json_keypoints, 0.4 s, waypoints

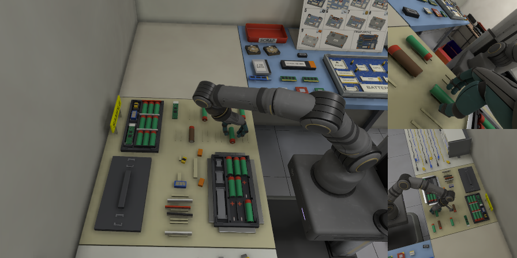R 403 -125 823, 0 0 -100, -100 2 0, 30, tips 12 18 105, 20 61 106, 5 60 105. Base. Camera 566 480 1558, -3 -64 -76, -100 0 4
{"arm": {"points": [403.7, -124.6, 942.9, 428.1, -125.2, 822.8, 378.5, -124.5, 822.9], "thumb": [12.4, 18.2, 104.5], "index": [19.8, 60.5, 105.8], "middle": [5.0, 60.2, 105.3]}, "base": [0.0, 0.0, 0.000]}

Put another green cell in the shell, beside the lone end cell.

{"arm": {"points": [403.4, -124.7, 935.8, 427.0, -125.2, 815.7, 379.0, -124.9, 815.9], "thumb": [12.4, 20.2, 104.5], "index": [19.8, 58.1, 105.8], "middle": [4.9, 58.3, 105.3]}, "base": [0.2, -0.1, 0.001]}
